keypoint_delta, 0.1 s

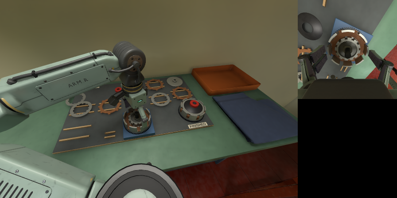R -51 379 280, 0 100 0, 55 0 -84, 114. Base. Camera 1312, 0 71 70, 100 0 0

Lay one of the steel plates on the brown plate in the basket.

R500494500 B500500500
